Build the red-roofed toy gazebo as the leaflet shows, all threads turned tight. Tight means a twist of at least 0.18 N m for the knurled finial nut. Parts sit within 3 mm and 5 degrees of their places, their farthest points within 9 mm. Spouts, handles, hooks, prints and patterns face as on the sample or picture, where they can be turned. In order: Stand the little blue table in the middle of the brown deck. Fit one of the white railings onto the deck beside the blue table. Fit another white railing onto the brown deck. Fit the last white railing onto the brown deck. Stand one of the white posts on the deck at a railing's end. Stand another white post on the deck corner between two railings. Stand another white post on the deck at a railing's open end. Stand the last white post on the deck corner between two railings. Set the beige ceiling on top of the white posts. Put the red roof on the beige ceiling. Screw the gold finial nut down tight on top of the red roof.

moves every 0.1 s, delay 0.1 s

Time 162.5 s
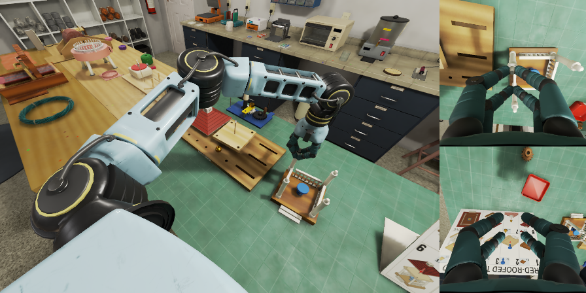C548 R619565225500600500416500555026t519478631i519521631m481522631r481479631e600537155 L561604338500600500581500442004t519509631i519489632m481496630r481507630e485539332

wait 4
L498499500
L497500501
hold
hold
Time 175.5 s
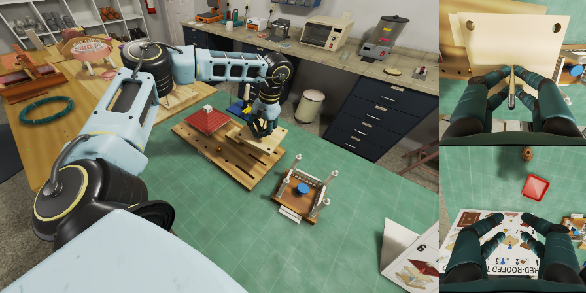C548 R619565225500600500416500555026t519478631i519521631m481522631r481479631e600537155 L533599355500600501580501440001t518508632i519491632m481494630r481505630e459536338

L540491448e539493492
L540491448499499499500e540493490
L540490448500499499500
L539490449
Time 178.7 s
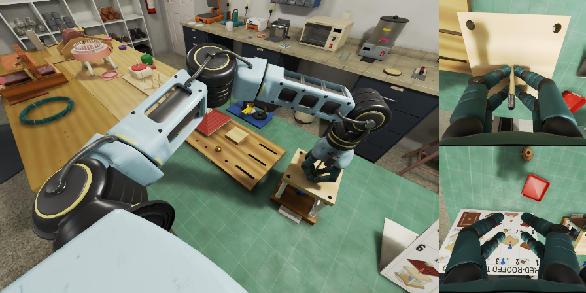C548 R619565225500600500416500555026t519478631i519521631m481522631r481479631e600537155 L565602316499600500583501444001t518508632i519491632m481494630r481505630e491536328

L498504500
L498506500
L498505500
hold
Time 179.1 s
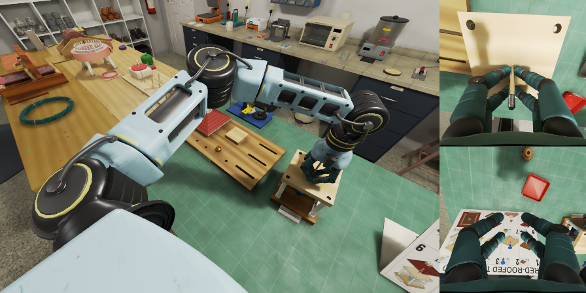C548 R619565225500600500416500555026t519478631i519521631m481522631r481479631e600537155 L565603316499600500583501444001t518508632i519491632m481494630r481505630e491537329

L498501500t500494497i500511495m500506497r500494497
Lt500498499i500504499m500502499r500498499
Lt500501500i500499500m500499500r500501500
Lt500503500i500497500m500497500r500503500
Lt500505500i500495500m500495500r500505500
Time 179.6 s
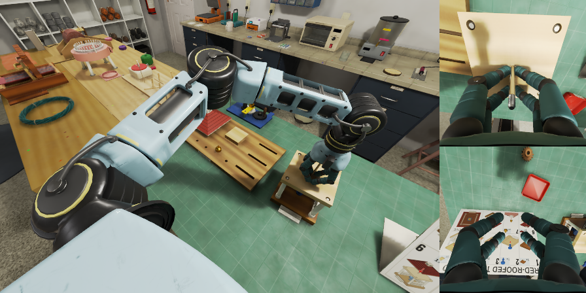C548 R619565225500600500416500555026t519478631i519521631m481522631r481479631e600537155 L565604316499600500583501444003t518509632i519490632m481492630r481507631e491537329

L499500500t500512499i500489498m500490500r500511500
Lt500509500i500492499m500491501
Lm500493501r500508501
Lt500501500
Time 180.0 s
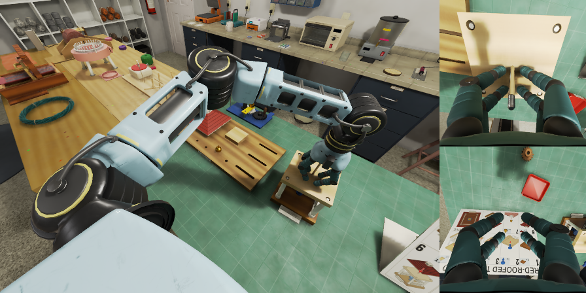C548 R619565225500600500416500555026t519478631i519521631m481522631r481479631e600537156 L565604316499600500583501444022t518519631i519481631m481484631r481516631e491537329

Lm500498500
Lr500501500
hold
Li500501500
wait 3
L498498499
L498491499
L498483500
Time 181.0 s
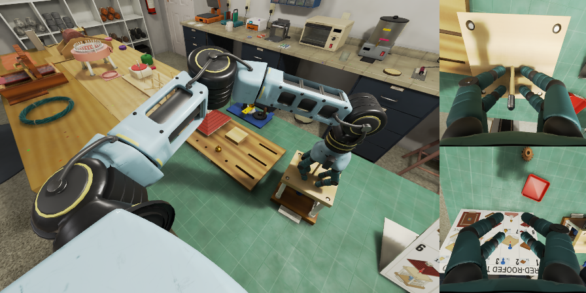C548 R619565225500600500416500555026t519478631i519521631m481522631r481479631e600537156 L565604316499600500583501444022t518520631i519481631m481481631r481519631e491537329

L498476500
L498472500
L499467500
L499463500e500483494
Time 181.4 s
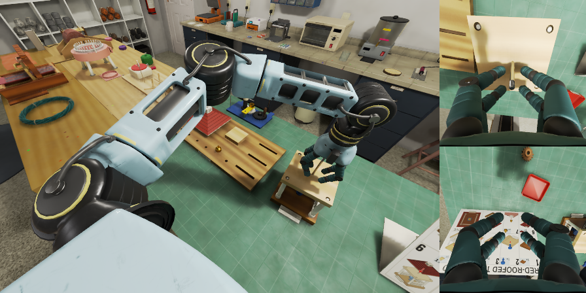C548 R619565225500600500416500555026t519478631i519521631m481522631r481479631e600537156 L565597316499600500583501444022t518520631i519481631m481481631r481519631e490534328

L499462500
L498466499
L498473500
L498480500
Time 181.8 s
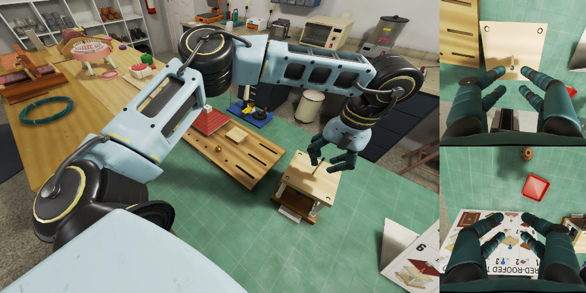C548 R619565225500600500416500555026t519478631i519521631m481522631r481479631e600537156 L565585316499600500583501444022t518520631i519481631m481481631r481519631e489528327

L498488500
hold
hold
hold
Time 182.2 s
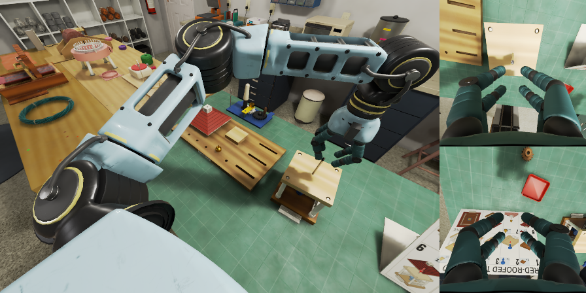C548 R619565225500600500416500555026t519478631i519521631m481522631r481479631e600537156 L565580316499600500583501444022t518520631i519481631m481481631r481519631e489526326

B500501499
B498509491
B494523476
L496499501 B491538461
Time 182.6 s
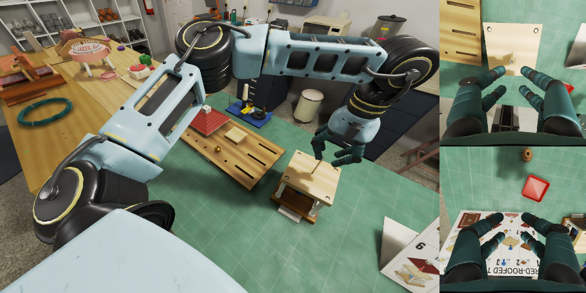C548 R619566225499600500416499555026t519478631i519521631m481522631r481479631e600537157 L565580316499600500583501444022t518520631i519481631m481481631r481519631e488526326

B490548452
B489550450
B490545455
B493532467
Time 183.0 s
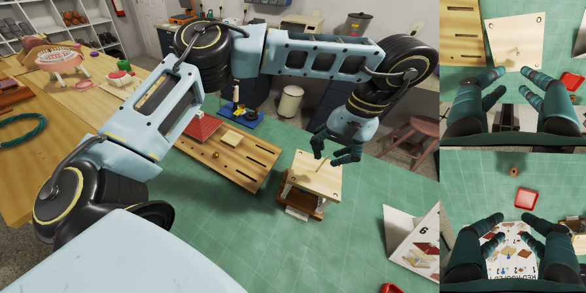C548 R619564225500600500416500555026t519478631i519521631m481522631r481479631e605536157 L565579317500600500583500444022t518520631i519481631m481481631r481519631e490526325

B497516483
hold
hold
hold
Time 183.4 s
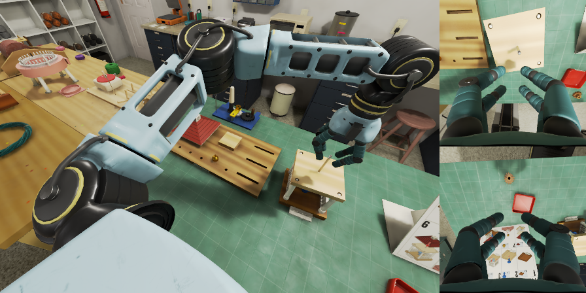C548 R620565225500600500416500555026t519478631i519521631m481522631r481479631e600537155 L566580316499600500583501444022t518520631i519481631m481481631r481519631e490526325

hold
hold
hold
hold
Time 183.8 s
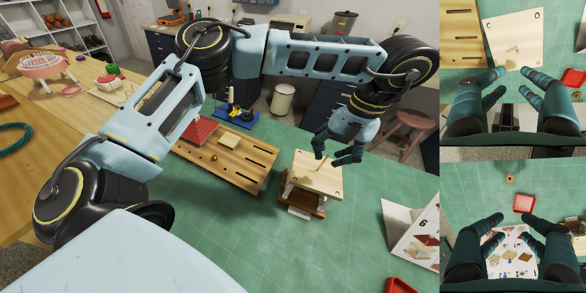C548 R619565225500600500416500555026t519478631i519521631m481522631r481479631e600537156 L565580316499600500583501444022t518520631i519481631m481481631r481519631e490526326

hold
hold
hold
hold
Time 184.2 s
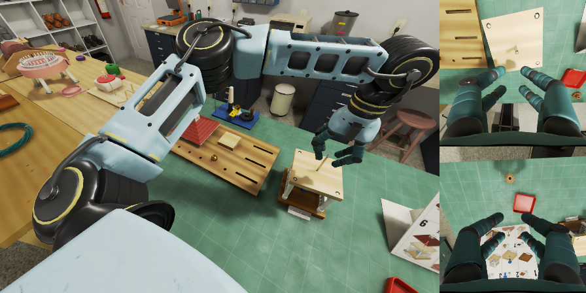C548 R619565225500600500416500555026t519478631i519521631m481522631r481479631e600537156 L565580316499600500583501444022t518520631i519481631m481481631r481519631e489526326

hold
L491502507500498500500t500509500i500491500m500491500r500510500
L482504514500496500500t500511500i500489500m500489500r500511500
L470507525500493500500m500490500r500510500
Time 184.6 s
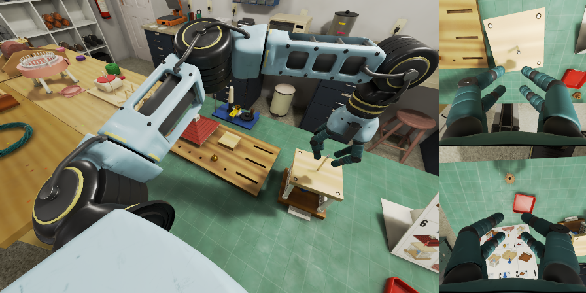C548 R619565225500600500416500555026t519478631i519521631m481522631r481479631e600537156 L564580317499600500584501445029t518524631i519478631m481478631r481522631e489526326

L461509533500491500500
L455510539500490500500
L452511541500489500500
L451512542500488500500
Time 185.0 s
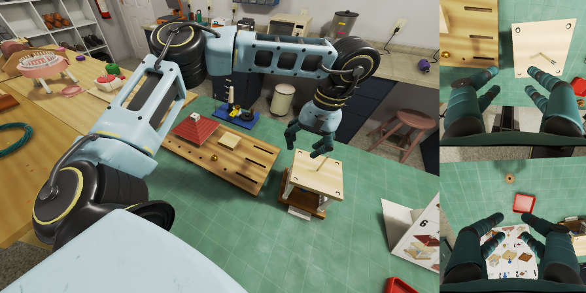C548 R619565225500600500416500555026t519478631i519521631m481522631r481479631e600537156 L551583328499600500589501454044t518530631i519471631m481470631r481530631e477528332

L451512542500488500500
L451512542500488500500e456509508
L451512542500489500500e457509505
L451512542500489501500e459508502
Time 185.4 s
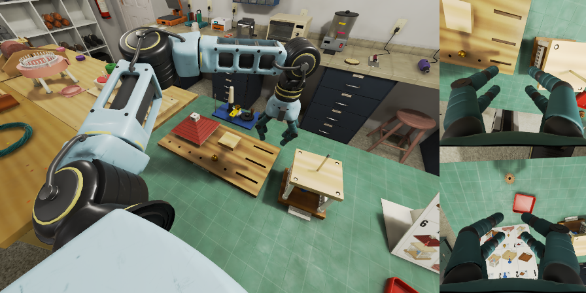C548 R619565225500600500416500555026t519478631i519521631m481522631r481479631e600537155 L535587343500600500595500467044t518530631i519470631m481470631r481530631e460531337

L451512542501488501500
L451511542501488501500
L451511542501488500500
L451512542500489500500
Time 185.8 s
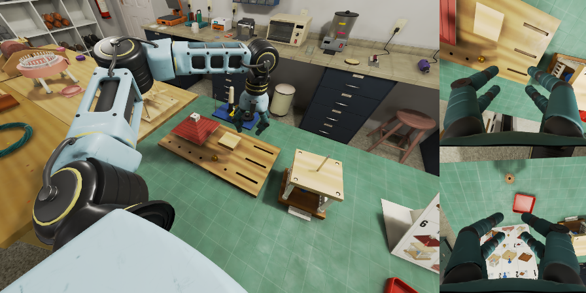C548 R619565225500600500416500555026t519478631i519521631m481522631r481479631e600537155 L518592358500600500598500481044t518530631i519470631m481470631r481530631e446535337

L451512542500489500500
L452512542500488500500
L452512542501488501500
L452512542501488501500
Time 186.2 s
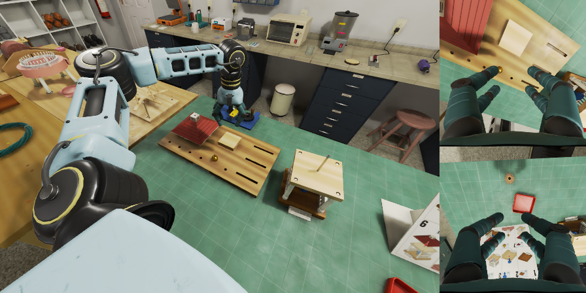C548 R619565225500600500416500555026t519478631i519521631m481522631r481479631e600537155 L502596372501600499600499495044t518530631i519470631m481470631r481530631e435540335

L452511542501489501500e488505496
L451511542501489500500e491503497
L452511541501488500500
L453511541501488500500
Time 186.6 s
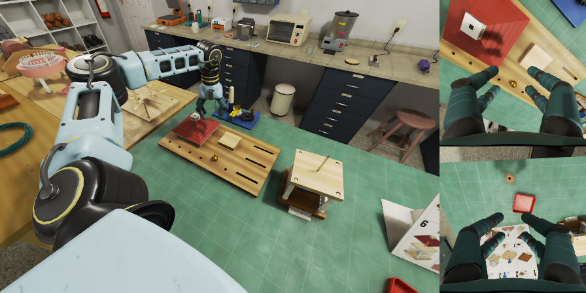C548 R619565225500600500416500555026t519478631i519521631m481522631r481479631e600537155 L485600387500600499600500508044t518530631i519470631m481470631r481530631e430542334

L455511539501489500500
L461511534501491500500
L468512528501492501500
L479513518
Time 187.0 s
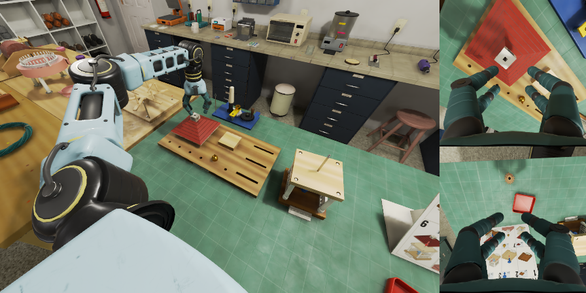C548 R620565225500600500416500555026t519478631i519521631m481522631r481479631e601537155 L470604400501600499598499521044t518530631i519470631m481470631r481530631e430544334

L489513510501497501500
L496510503
hold
hold
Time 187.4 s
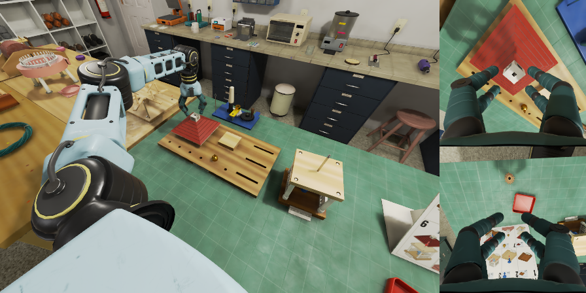C548 R619565225500600500416500555026t519478631i519521631m481522631r481479631e600537155 L466609404500600500597500525044t518530631i519470631m481470631r481530631e433545335

L500499499
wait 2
L501506499
L501512498
L501516498
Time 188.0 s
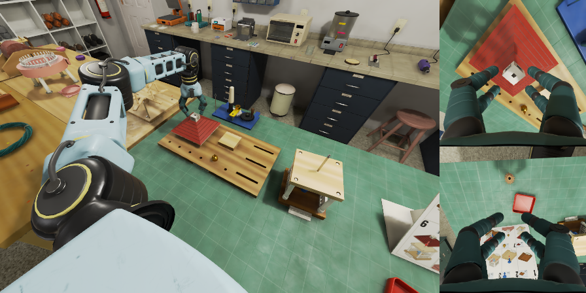C548 R620565225500600500416500555026t519478631i519521631m481522631r481479631e601537155 L466610404500600500597500525044t518530631i519470631m481470631r481530631e433545335

L500515498
L500513499
L500510499
L499507499
